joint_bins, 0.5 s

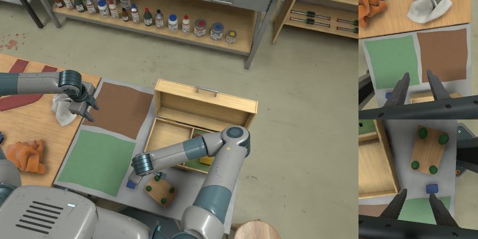R joints 71 17 -108 135 -129 80 50, 328 20 119, 6 20 -98, -96 30 0, 63. L joints 91 56 -98 125 -94 84 -20, 494 276 254, 0 0 -100, 100 1 0, 49. Torso joints 838. Base. Camera 137 -209 1265, 39 10 -92, 26 -97 0

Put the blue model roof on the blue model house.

114 108 107 109 111 116 105 126 128 127 128 128 128 128 128 97 128 128 128 128
